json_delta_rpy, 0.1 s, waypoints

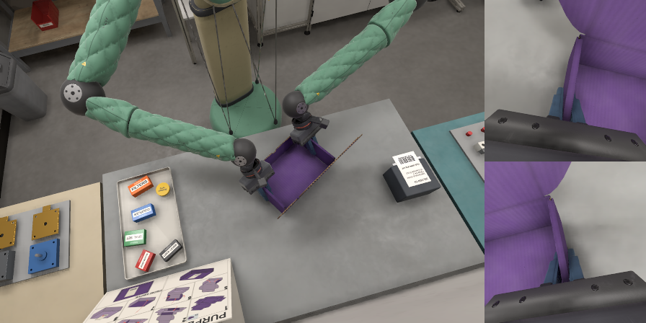R 790 -349 879, 54 9 -83, 17 -98 1, 13. L 742 -105 879, 55 11 -83, 19 -98 0, 9. Base. Camera 1020 -512 1802, -39 16 -91, 53 84 -8

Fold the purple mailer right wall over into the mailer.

{"right": {"position": {"x": 2.3, "y": 0.3, "z": -11.9}, "rotation": {"roll": 0.5, "pitch": -1.4, "yaw": 0.4}, "grip": 0.06}, "left": {"position": {"x": 1.2, "y": -0.2, "z": -5.9}, "rotation": {"roll": 0.0, "pitch": -1.1, "yaw": -0.3}, "grip": 0.05}, "base": {"forward": -0.1, "left": -0.1, "turn_left": 0.0}}
